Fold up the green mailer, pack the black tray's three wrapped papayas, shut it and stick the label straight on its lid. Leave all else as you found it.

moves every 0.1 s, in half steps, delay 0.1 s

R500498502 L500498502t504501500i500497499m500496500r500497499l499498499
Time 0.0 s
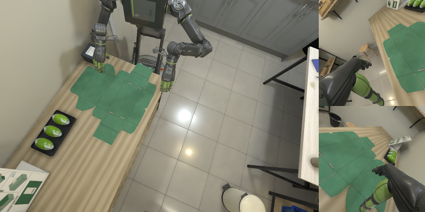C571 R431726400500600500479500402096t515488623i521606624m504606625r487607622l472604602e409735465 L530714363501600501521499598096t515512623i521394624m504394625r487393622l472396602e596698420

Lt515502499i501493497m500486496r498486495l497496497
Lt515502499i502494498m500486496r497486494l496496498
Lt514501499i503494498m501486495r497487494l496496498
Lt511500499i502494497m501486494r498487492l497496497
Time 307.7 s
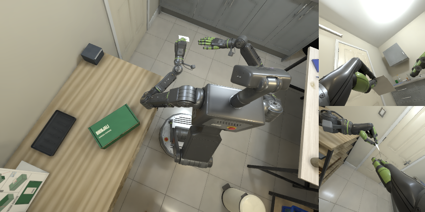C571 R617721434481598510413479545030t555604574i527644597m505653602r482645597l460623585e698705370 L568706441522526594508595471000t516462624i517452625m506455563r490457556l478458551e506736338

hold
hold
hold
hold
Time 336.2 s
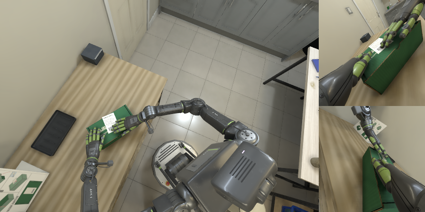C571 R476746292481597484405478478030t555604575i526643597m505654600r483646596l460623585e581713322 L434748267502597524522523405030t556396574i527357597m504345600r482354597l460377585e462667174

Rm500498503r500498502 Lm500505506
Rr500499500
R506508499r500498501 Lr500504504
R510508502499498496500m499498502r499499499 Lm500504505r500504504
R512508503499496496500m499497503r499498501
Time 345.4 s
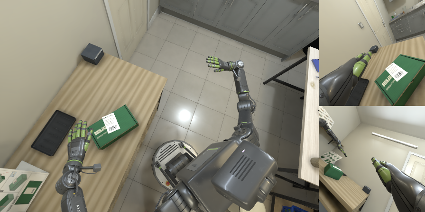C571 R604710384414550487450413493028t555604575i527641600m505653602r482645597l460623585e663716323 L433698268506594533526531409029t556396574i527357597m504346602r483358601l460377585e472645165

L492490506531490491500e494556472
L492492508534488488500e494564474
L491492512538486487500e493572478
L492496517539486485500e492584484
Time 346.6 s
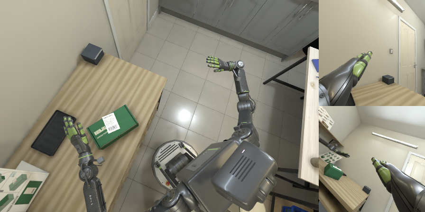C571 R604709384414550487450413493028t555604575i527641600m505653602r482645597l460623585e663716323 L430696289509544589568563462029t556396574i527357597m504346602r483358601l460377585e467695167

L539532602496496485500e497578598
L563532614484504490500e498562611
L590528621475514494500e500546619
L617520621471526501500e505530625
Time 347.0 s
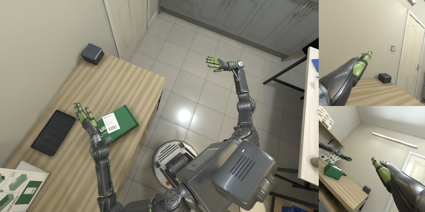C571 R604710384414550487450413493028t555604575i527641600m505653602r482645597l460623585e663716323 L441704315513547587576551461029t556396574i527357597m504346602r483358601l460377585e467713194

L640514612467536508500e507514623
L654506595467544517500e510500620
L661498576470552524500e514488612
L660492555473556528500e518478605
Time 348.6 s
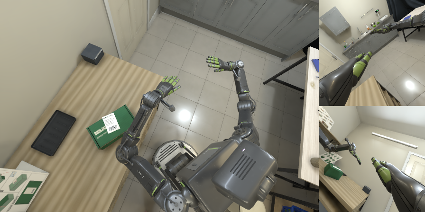C571 R604710384414550487451413493028t555604575i527641600m505653602r482645597l460623585e663716323 L536704338520597513447522418029t556396574i527357597m504346602r483358601l460377585e480697254

hold
hold
hold
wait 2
L497498495
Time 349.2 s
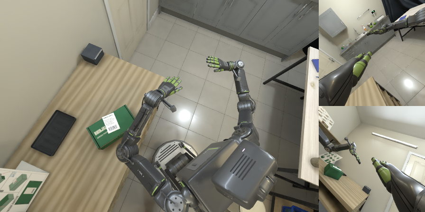C571 R604710384414550487451413493028t555604575i527641600m505653602r482645597l460623585e663716323 L537703337518598512444520420029t556396574i527357597m504346602r483358601l460377585e481696255

hold
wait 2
Rt502499500i499502498m500499501
Rt517484510i496494506m499481515r500493507l500499501
Rt522455528i492481516m499434523r502457523l501485512
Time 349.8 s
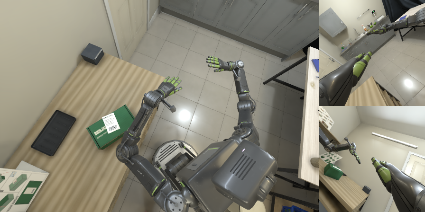C571 R604710384414550487451413493029t556604575i526641600m505653602r482645597l460623585e663716323 L537703337518598512444520420029t556396574i527357597m504346602r483358601l460377585e481697255

Rt503427543i491475519m501401492r505412508l510442516
Rt461411540i493475515m502416456r507410469l517421488
Rt442426522i497481509r505444449l515438461
Rt454457505m500492479r503483463l512476461
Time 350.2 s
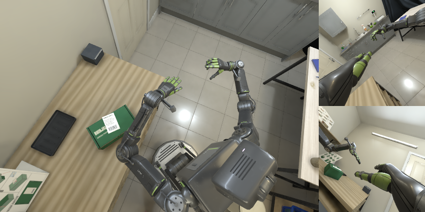C571 R604710384414550487450413493036t564533619i517616619m505552601r487557606l467563600e663716323 L537703337518598512444520420029t556396574i527357597m504346602r483358601l460377585e481696255

Rt477480497i499496502m501499493r501497487
Rt491493498m501500496r500499494l502500495
Rt496497499l501500498
hold
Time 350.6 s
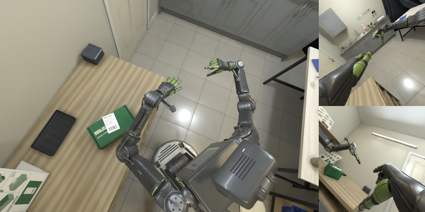C571 R604710384414550487451413493071t517489623i515606623m506544576r490540569l479539561e663716323 L537703337518598512444520420029t556396574i527357597m504346602r483358601l460377585e481696255

B500500501
B500498506
B501496513
B502493521
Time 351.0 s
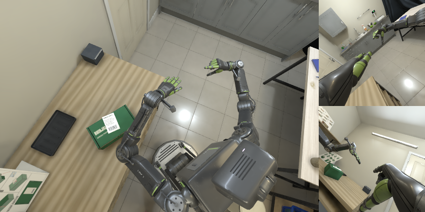C571 R603710384415550486451413492072t515488623i515606623m506544574r490540566l479539560e663716323 L536703337518598512444520419029t556396574i527357597m504346602r483358601l460377585e481696254

B502491528
B503488535
B504486541
B504484547
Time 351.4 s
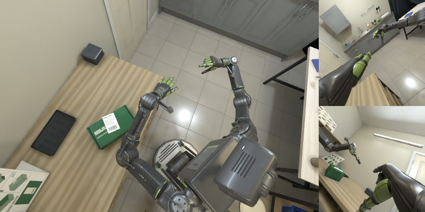C571 R591710389416550478452413488072t515488623i515606623m506544574r490540566l479539560e655716336 L529703335517598514452520414029t556396574i527357597m504346602r483358601l460377585e482696247

B504483553
B505481559
B506479564
B506477569
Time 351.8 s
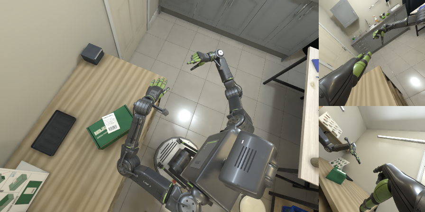C571 R569710394421550465454413480072t515488623i515606623m506544574r490540566l479539560e640716353 L517703331514598516467520408029t556396574i527357597m504346602r483358601l460377585e485696235

B507476573
B507475576
B507475579
B508474581
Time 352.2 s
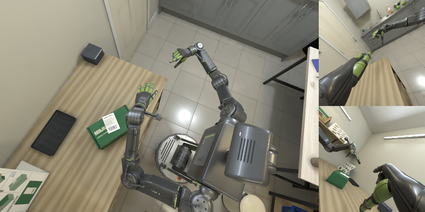C571 R543710396429550450459413471072t515488623i515606623m506544574r490540566l479539560e623716367 L503703324511598519486520403029t556396574i527357597m504346602r483358601l460377585e490696225

B508473584
B508473584
B508473584
B508472584
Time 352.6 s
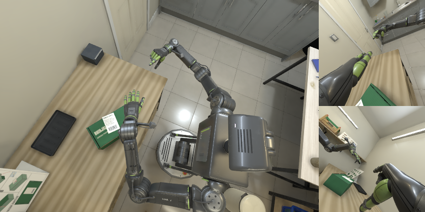C571 R505710388446550432469413461072t515488623i515606623m506544574r490540566l479539560e586716384 L487703308505598521513520403029t556396574i527357597m504346602r483358601l460377585e503697208

B508473584
B508473583
B508474580
B507475576
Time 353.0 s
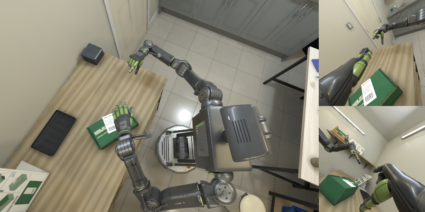C571 R474710373465550421479413454072t515488623i515606623m506544574r490540566l479539560e554716389 L477703291500598522537520409029t556396574i527357597m504346602r483358601l460377585e517697198

B506477573
B506478569
B506479566
B505480560
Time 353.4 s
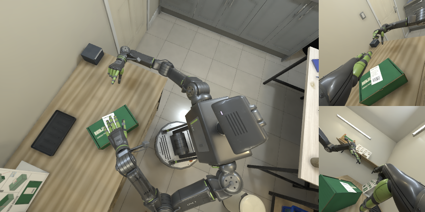C571 R451710354483550415490413451072t515488623i515606623m506544574r490540566l479539560e526716387 L472703274495598521556520420029t556396574i527357597m504346602r483358601l460377585e531697192

B505482555
B504484548
B504486542
B503488536
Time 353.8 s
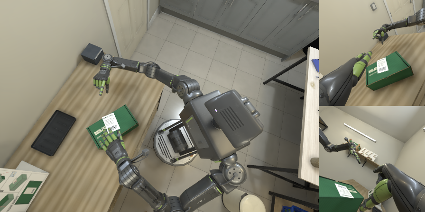C571 R438710339495550414497413450072t515488623i515606623m506544574r490540566l479539560e511716383 L470704263492598520567520428029t556396574i527357597m504346602r483358601l460377585e539697190

B502491529
B501493522
B501495515
B501497508
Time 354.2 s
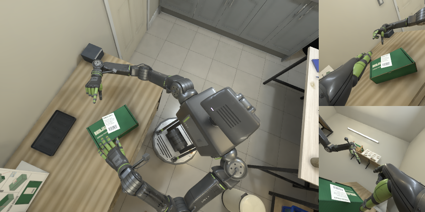C571 R431710328503550413501413450072t515488623i515606623m506544574r490540566l479539560e500716379 L470704256490598520573520435029t556396574i527357597m504346602r483358601l460377585e545697190

hold
hold
hold
hold
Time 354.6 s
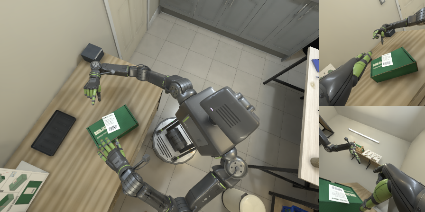C571 R430710326504550414502413450072t515488623i515606623m506544574r490540566l479539560e498716379 L470704255490598520574520436029t556396574i527357597m504346602r483358601l460377585e546697190

hold
hold
hold
hold
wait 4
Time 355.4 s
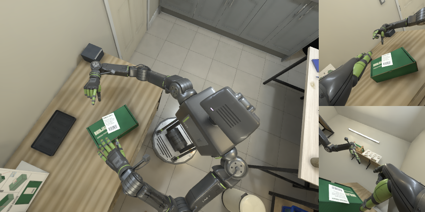C571 R430710326504550413502413450072t515488623i515606623m506544574r490540566l479539560e498716379 L470703255490598520574520436029t556396574i527357597m504346602r483358601l460377585e546696190

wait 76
R504508493t500508501i500486502 L484532508
R505520487t500512501i500483502 L465566518
R506528485t500513501i500485501 L458580521500502500500
R505526487t500512500i500489500 L460574519
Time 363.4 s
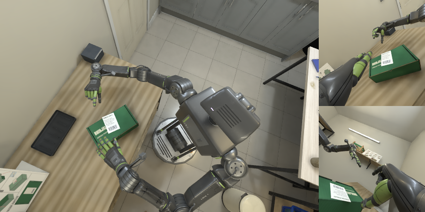C571 R431713325504550413502413450055t515498624i515591626m506544574r490540566l479539560e498717378 L465713257490598519574520435029t556396574i527357597m504346602r483358601l460377585e545700193

R506526485t500512500i500489500 L470568515
R508526485t500512500i500489500 L476562513
R508526485t500512500i500488500 L484558508
R505526487500502500500t500510500i500488500 L490556506502502500500
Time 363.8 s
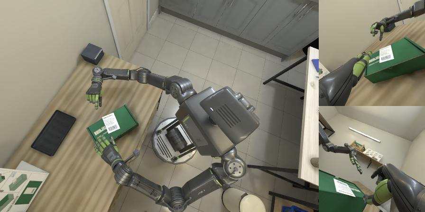C571 R431720321504550413502413450031t515514625i515576626m506544574r490540566l479539560e499721375 L458729261490598520573520435029t556396574i527357597m504346602r483358601l460377585e543707200

R505526487t500509500i500494500 L496552501
R507524487t500505500 L500548500
R507524487t500505499i501491498m500500499r500501499l500501499 L502542500
R507526489t500503500i500498500m499500500r500501500 L504538501
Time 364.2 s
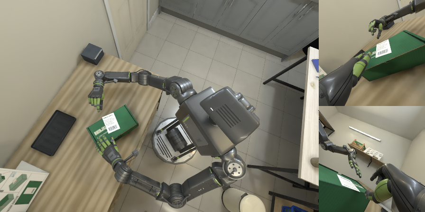C571 R432725319503550413501413450020t515522625i515570626m507543574r490540566l479539560e500723374 L457739261491597520573520434029t556396574i527357597m504346602r483358601l460377585e544711202

R507526489t500506499i500493499r500500499 L502530499
R507528489t501514497i502488497m500500497r500500497l501500498 L502526499
R505528489t500501500i500502500m500500501r500500501l501499501 L502520499
R505524489500502502500i499507501m500500501r500500501 L504516501
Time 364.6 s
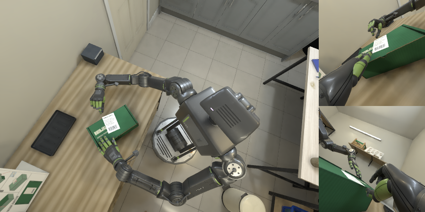C571 R432733317503550413501413450004t516532623i517558623m506543572r490540564l479539558e501726371 L457747261490597520572521434029t556396574i527357597m504346602r483357601l460377585e546715204

R506514493 L504514501
L504512499r499498497
L502510499m500501501r500502502
Lr499499498
